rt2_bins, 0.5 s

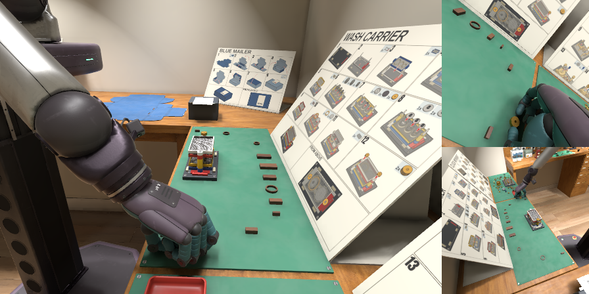R 570 -281 883, 0 0 -100, 99 17 0, 11, tips 17 28 107, 17 66 108, 6 43 74, -10 40 67, -21 39 59. Base. Camera 690 -547 1186, -21 89 -39, 97 24 3

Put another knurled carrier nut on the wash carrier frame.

0 128 128 126 128 128 128 243 128 132 127 129 124 128 128 128 128 128 128 128 128 128 128 128 128 128
